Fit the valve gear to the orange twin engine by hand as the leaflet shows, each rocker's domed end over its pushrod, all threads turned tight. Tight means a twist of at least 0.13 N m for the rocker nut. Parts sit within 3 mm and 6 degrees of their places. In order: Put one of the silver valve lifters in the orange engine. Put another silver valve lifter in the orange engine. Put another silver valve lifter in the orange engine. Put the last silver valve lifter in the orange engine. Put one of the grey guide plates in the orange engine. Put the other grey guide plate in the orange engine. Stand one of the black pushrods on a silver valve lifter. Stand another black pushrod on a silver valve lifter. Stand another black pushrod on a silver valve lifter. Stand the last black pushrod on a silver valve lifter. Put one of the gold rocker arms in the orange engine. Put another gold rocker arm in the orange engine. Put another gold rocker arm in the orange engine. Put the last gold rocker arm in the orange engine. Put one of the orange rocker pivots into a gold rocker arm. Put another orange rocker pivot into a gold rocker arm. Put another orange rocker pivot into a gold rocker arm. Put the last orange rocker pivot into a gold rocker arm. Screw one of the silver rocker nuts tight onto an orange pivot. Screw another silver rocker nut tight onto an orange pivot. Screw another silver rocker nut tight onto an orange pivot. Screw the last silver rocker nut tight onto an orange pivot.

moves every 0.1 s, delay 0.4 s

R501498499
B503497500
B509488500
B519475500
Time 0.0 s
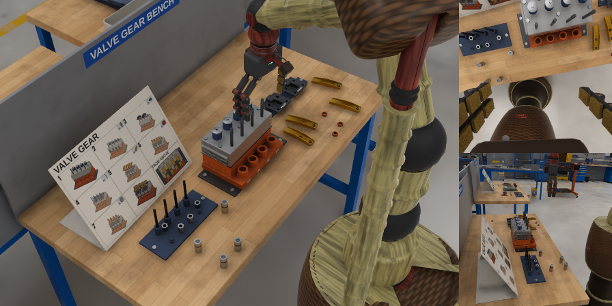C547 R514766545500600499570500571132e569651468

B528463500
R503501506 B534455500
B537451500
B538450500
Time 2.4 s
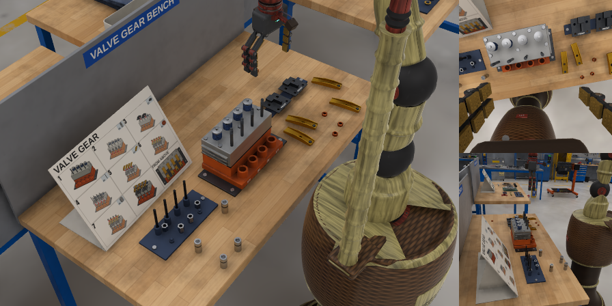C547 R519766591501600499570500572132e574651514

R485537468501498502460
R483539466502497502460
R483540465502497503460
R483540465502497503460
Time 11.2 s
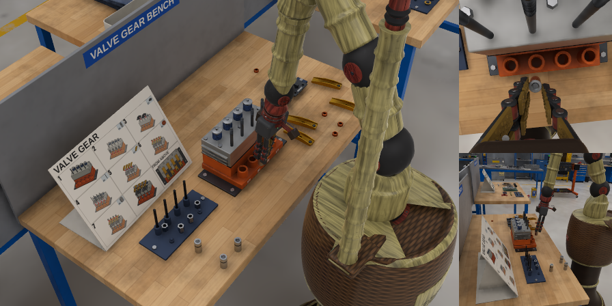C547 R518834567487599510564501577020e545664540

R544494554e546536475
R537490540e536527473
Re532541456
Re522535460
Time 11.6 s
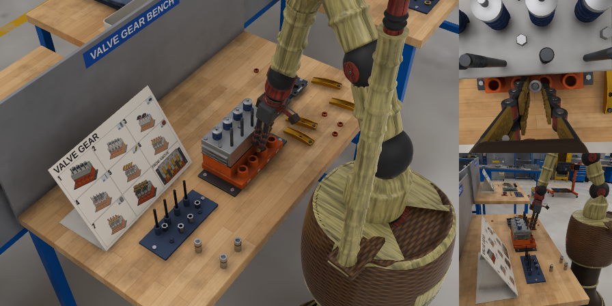C547 R517835583482598507559505581020e550667547

Re511520472
Re504518482
Re505518481
Re507518480
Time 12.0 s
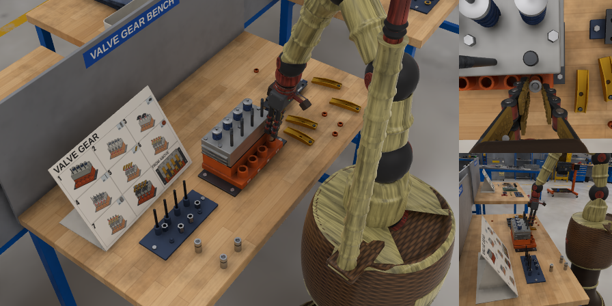C547 R526835594486599506558503582020e561675544

Re476478538
hold
hold
R500512497
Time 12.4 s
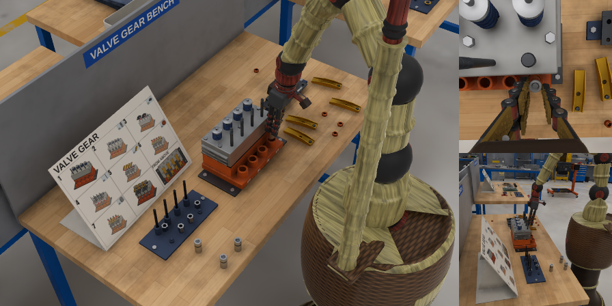C547 R527834595487599507558502582020e562676542

R500505498
R502501496501500500500
hold
R501500498
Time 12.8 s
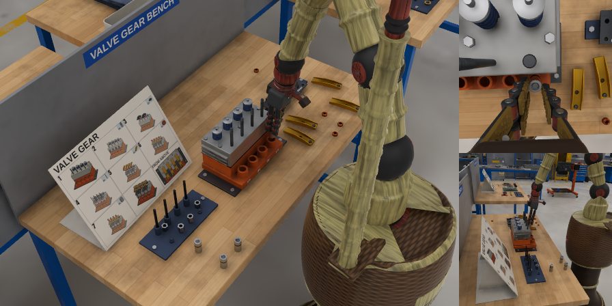C547 R527834595489599507558500582020e557670550

hold
hold
R500498500
hold
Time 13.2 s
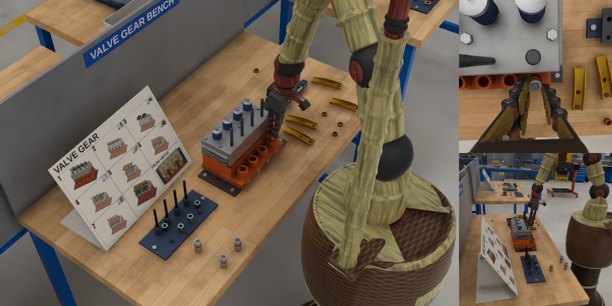C547 R527835594489599508558499582020e556670551

R501497499
R501496499
R501495499
hold
hold
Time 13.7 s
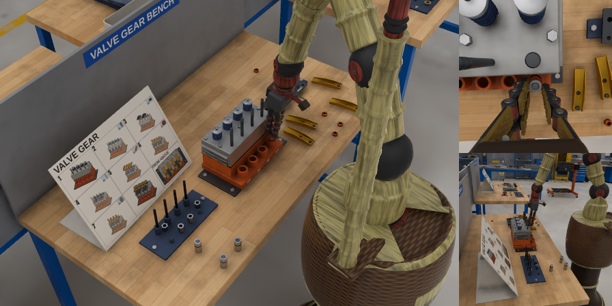C547 R527835595489599508558499582020e556670551

hold
hold
hold
R500498499
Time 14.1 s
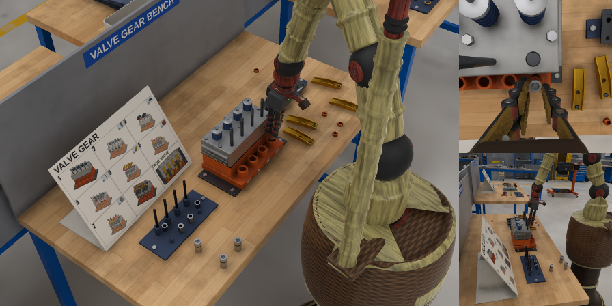C547 R527834595489599508558499582020e556670551

hold
R500498499
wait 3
R501499499
R501501499
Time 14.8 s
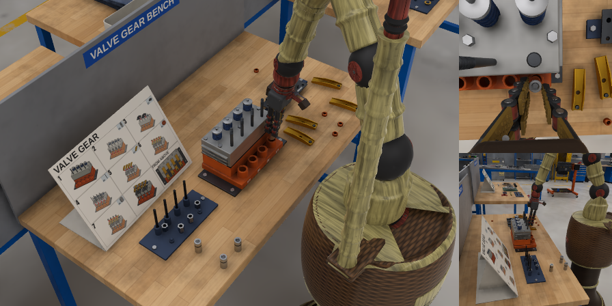C547 R527834595489599508558499582020e556670551

R501503500
R501504500
R501504500
R500504499
R500504499
R500504499500500499500
